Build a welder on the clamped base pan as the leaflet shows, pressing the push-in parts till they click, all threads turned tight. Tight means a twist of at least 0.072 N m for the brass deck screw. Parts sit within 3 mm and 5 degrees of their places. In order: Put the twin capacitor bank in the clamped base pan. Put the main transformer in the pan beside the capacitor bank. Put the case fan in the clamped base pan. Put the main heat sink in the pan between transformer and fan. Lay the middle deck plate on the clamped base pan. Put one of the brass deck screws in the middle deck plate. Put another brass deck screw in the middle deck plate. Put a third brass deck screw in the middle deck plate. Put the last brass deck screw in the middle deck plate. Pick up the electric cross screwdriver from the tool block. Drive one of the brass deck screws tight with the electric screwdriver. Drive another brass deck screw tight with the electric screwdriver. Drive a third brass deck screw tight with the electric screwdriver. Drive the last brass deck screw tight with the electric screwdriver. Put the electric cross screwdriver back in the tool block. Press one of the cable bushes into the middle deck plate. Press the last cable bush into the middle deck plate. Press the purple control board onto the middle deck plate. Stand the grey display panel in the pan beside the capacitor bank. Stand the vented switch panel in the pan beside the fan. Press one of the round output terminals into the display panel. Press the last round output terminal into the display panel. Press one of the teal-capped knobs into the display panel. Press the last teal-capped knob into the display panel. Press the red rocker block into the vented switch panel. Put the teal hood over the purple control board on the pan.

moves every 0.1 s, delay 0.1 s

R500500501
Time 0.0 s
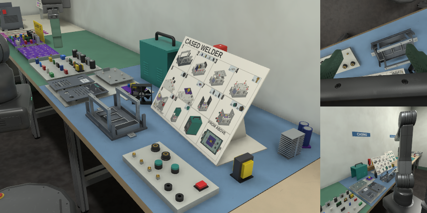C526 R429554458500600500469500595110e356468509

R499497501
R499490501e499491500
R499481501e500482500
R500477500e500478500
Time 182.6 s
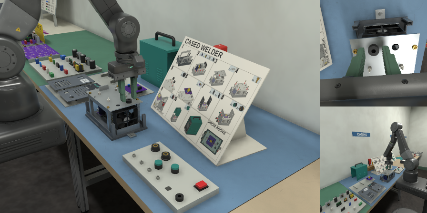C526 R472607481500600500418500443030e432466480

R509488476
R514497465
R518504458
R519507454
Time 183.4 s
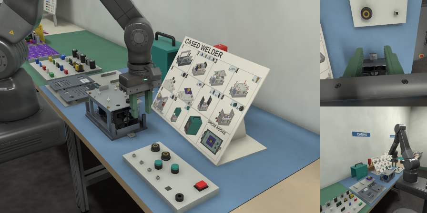C526 R485607448500600501418500443036e439468463

R520508453
R519508453
R519508453
R519508453
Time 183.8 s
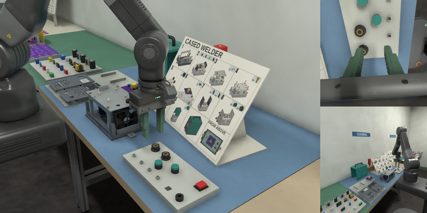C526 R494611428500600501418500443036e448474452

R519508453
R519507453
R519507454
R518508455
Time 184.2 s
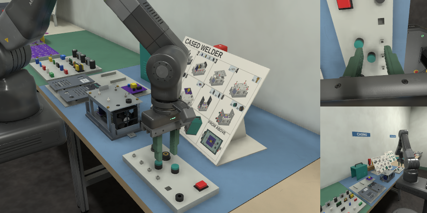C526 R502615407500600501418500443036e455481440

R516512461
R512514469
R507514482
R503511492
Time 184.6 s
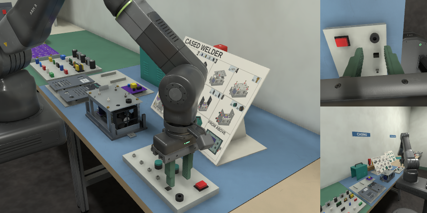C526 R509620391500600501418500443036e461490429

R500506498
hold
hold
hold
hold
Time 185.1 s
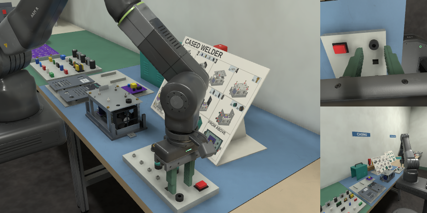C526 R509623390500600500418500443036e463492427

hold
hold
R499499501
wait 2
R499504501
R499510501
R499514500
R499515500
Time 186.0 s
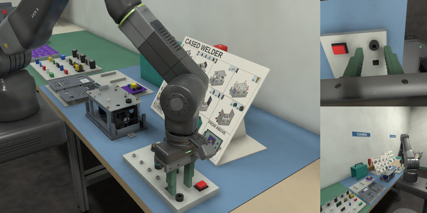C526 R509625390500600500418500443036e464494427

R499513500
R499509500
hold
R499500501
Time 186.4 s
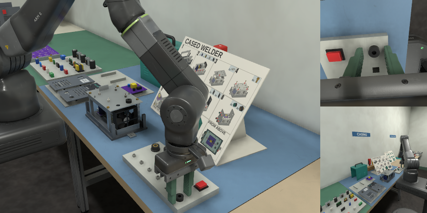C526 R509631390500600500418500443036e467497426

R499499501500500500464
hold
hold
hold
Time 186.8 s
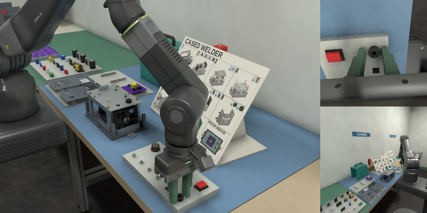C526 R509631390500600500418500443020e467497426

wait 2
R499498500
R499493500
R499487501
R499477501
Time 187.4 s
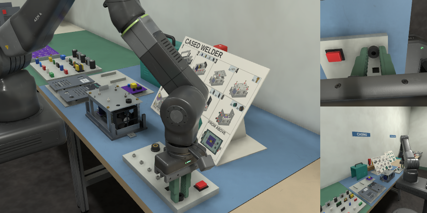C526 R509630390500600500418500443019e466497426

R498469502
R495468509
R490473518
R484480529
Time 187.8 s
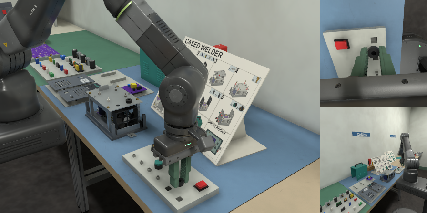C526 R508618392500600500418500443019e461489429

R478487538
R475490544
R475491546
R474492546
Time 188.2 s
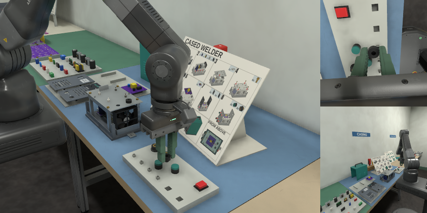C526 R500612407500600500418500443019e453479439

R474492546
R474492545
R474492545
R474491546
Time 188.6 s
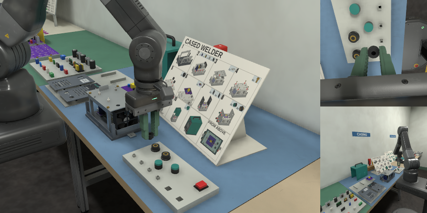C526 R490609427500600500418500443019e445472450

R475491546
R475492546
R474492546
R474492545
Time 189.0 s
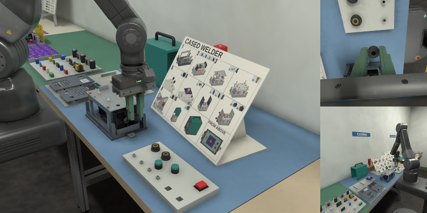C526 R479605447500600500418500443019e436466462

R475492545
R476494543
R478497540
R484504530
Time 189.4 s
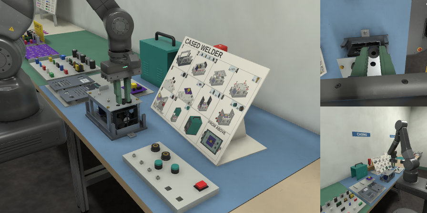C526 R469602466500600500418500443019e425462471

R490511519
R496513509
R498511502
R499506499500500500500
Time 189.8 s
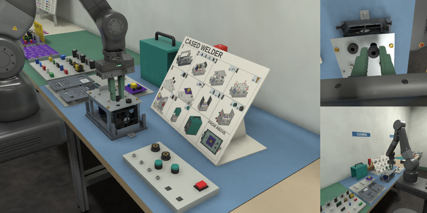C526 R464606475500600500418500443019e425463476

hold
hold
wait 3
R500500500
hold
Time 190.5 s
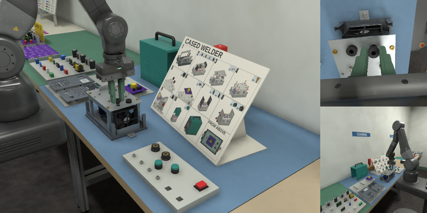C526 R464607475500600500418500443019e427464477

hold
hold
R499501500
R499502500
R499505500
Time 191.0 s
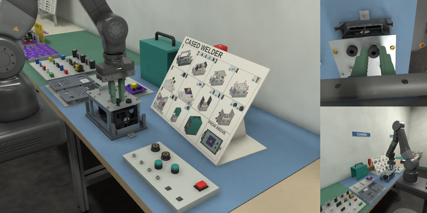C526 R464608475500600500418500443019e428464477

R499507500
R499508500
R499508499
R499508499
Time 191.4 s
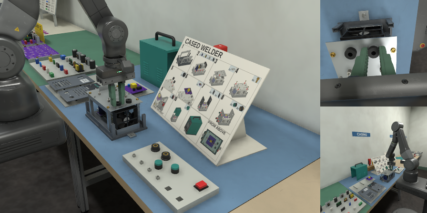C526 R464610475500600500418500443019e430465478

R499509500
hold
hold
R499505500
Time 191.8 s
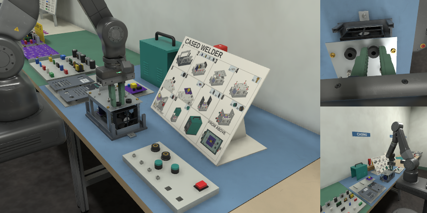C526 R464610475500600500418500443019e431465479

R499501500500500500511
R499500500
hold
hold
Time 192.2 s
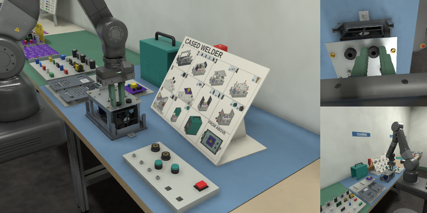C526 R464610475500600500418500443022e430465478

hold
R500499500
R500498500
R500494500
R499489500
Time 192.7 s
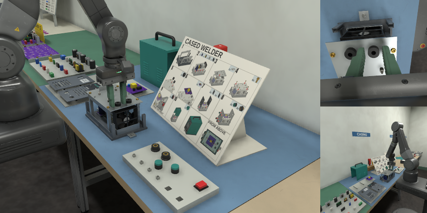C526 R464610475500600500418500443030e430465478

R499484505
R500481512500500500508
R501485524
R502491537
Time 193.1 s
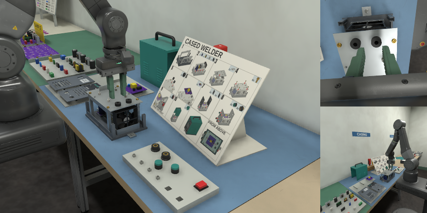C526 R464603479501600500418501443030e423462477

R502496546
R502499549
R502500550
R503500551
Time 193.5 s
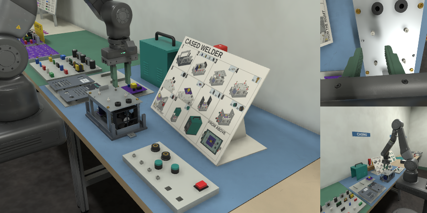C526 R465601499500600500418500443038e420463484

R503502550
R502505549
R502509549
R502512549
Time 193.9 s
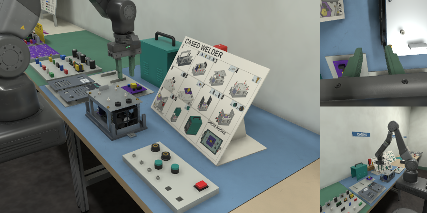C526 R467603521500600500418500443038e422466495

R503514548
R503514547
R502515547
R502515546
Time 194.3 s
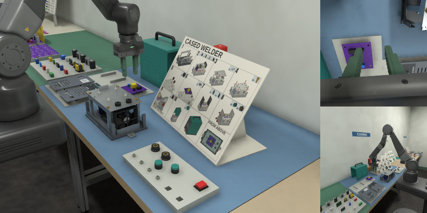C526 R468609542500600499418500443038e425474509

R502517540
R501518531
R500516518
R500512508
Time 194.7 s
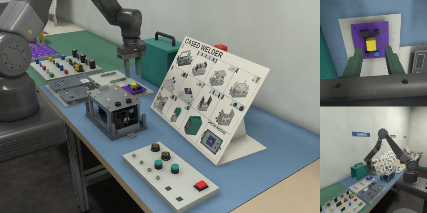C526 R469617558500600500418500443038e427483521

R500506501
R500502499
hold
hold
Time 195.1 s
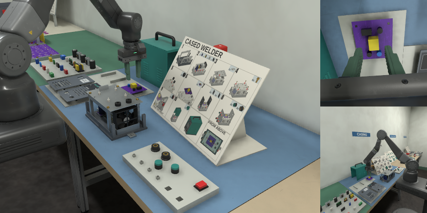C526 R470620559500600500418500443038e428486524

hold
hold
hold
R500498498
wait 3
R499506499
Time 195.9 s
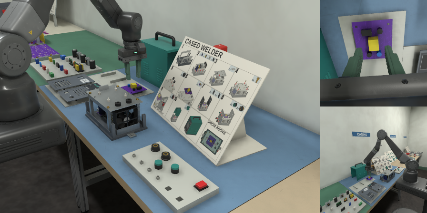C526 R470619559500600500418500443038e428486524

R499513499
R500518499500501501500
R500519499
R500516499500500500500
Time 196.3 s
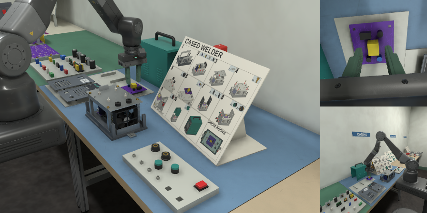C526 R470626559499600500417499444038e430489526

R499510499
R499504499
hold
hold
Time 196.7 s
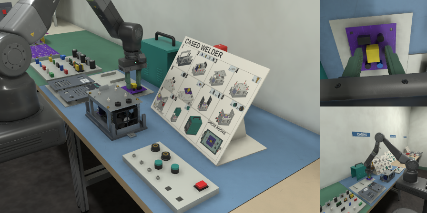C526 R470630559500600500418500443038e431492529

R500499499500500500462
hold
hold
hold
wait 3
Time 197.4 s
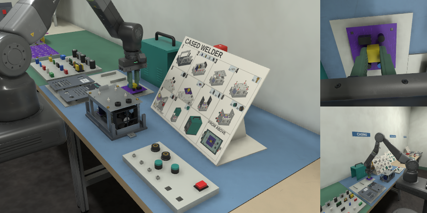C526 R470630559500600500418499443019e431492529

hold
R500497499
R500492499
R499485496
R497477490
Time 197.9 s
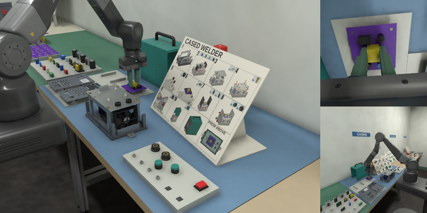C526 R470627559500600500418500443019e431491528

R496470480
R495466470
R493465462
R492465459
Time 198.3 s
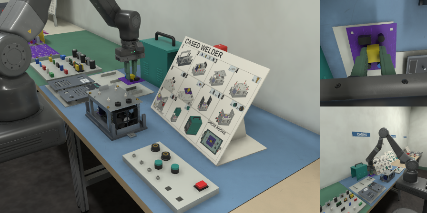C526 R468615549500600500418500443019e427481519

R492466458
R492467457
R492472456
R491479453
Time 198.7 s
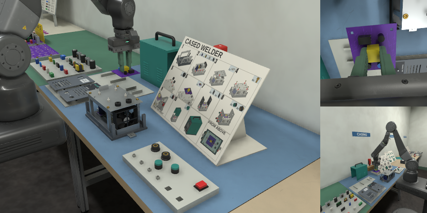C526 R464600531500600500418500443019e420468502

R491487450
R490494448
R490499449
R490502451
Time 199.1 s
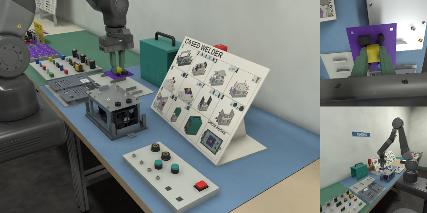C526 R460596510500600500418500443019e414461487

R492506459
R495512472
R497515485
R499514494
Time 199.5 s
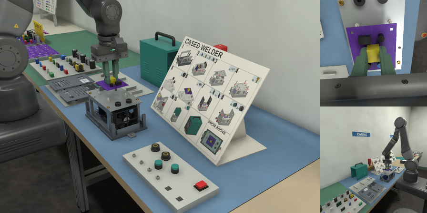C526 R457600494500600500418500443019e413460481

R500509499
R499504500
hold
hold
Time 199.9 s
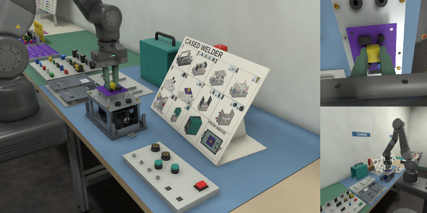C526 R457603494500600500418499443019e417461483

hold
hold
hold
R500500501
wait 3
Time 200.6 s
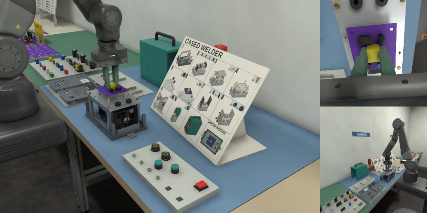C526 R457603494500600500418499443019e417461483

R499501499
R500503499
R500506499
R500508499
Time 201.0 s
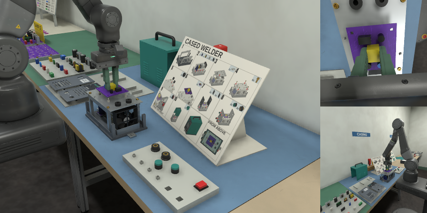C526 R457604494500600500418500443019e418462484

R499510500
R499510500
R499508500
R499509500
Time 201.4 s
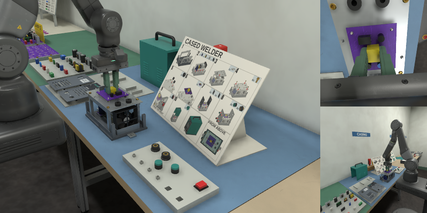C526 R457607494500600500418500443019e421463486

hold
hold
R499504500
R499501499500500500513
R499500499
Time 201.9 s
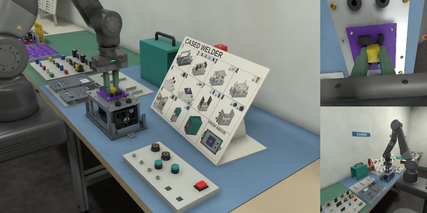C526 R457607494500600500418500443019e421464486

hold
hold
hold
hold
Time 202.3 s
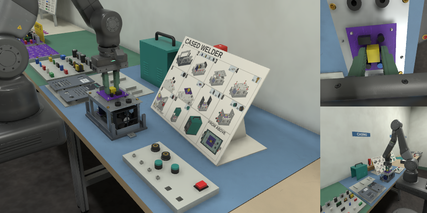C526 R457607494500600500418500443032e421463486

R500498500
R500494500
R499488501
R498483503500498500500
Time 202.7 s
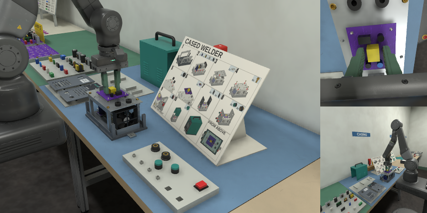C526 R457606494500600500418500443032e420463486

R496481507500495500540
R492485515500490500540
R489491522500485500540
R487497526500483500536
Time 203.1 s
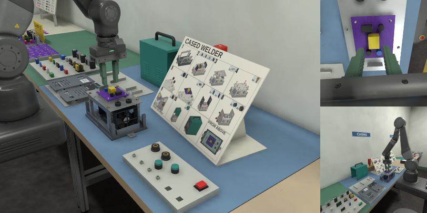C526 R455599497500600500423500437038e413460482

R486499527500482500500
R486500527500481500500
R486500527501481500500
R486500528501481501500
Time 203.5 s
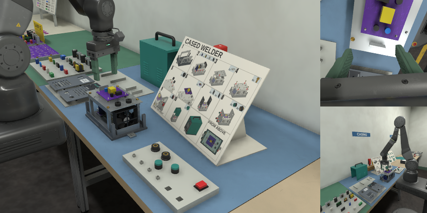C526 R449598509500600499442499418074e409460486

R486500528501481501500
R486501527500481500500
R486503527500481500500
R487506526501481500500
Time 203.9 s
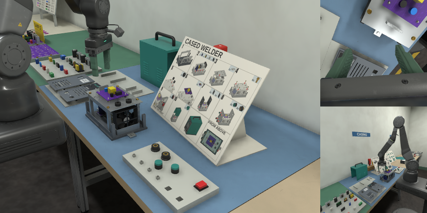C526 R444599521500600499468499405074e406461491

R488509525501481500500
R488512525500481500500
R487514525500481500500
R487514524501481501500
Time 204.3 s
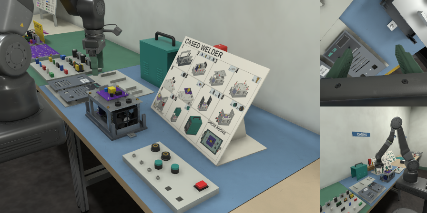C526 R438602533500600499497499400074e405464500

R488514524501481501500
R488514524500481500500
R488513524500481500500
R488513524501481500500
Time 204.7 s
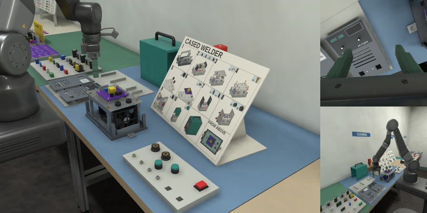C526 R433609544500600499525499403074e405469510

R488514523501482500500
R489516520501484500500
R491518516500487500500
R495517510500492500500
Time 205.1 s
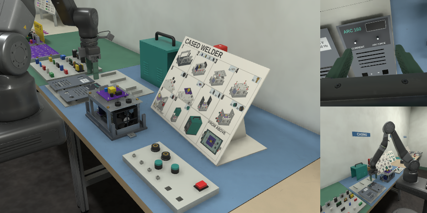C526 R428615554500600500550500414074e403474520

R498513504
R499507500501499501500
hold
hold
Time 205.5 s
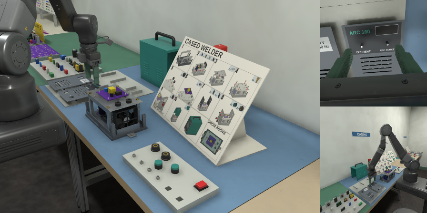C526 R427621557500600500557500418074e403479526

hold
hold
hold
R501499498
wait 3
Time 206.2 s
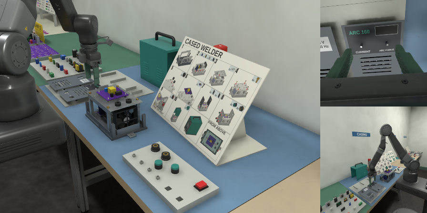C526 R427621557500600500557500418074e403479526

R500504498
R500511498
R500516498
R500517499500500499500
